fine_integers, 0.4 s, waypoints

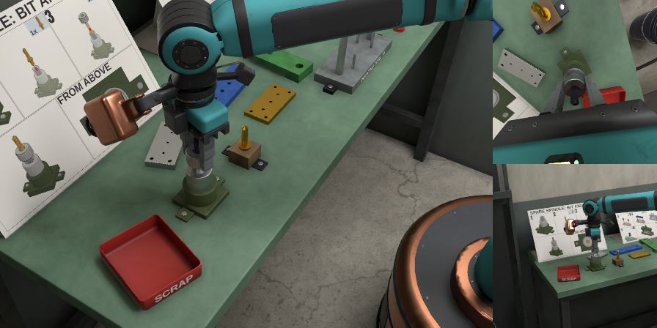R 698 -259 106, 0 0 -100, -19 98 0, 38. Camera 968 392 779, -34 -62 -70, -88 48 0
69835,-25922,10607,2991,-31250,22,3751

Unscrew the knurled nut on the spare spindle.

69855,-25974,10868,18654,-25259,14,2760
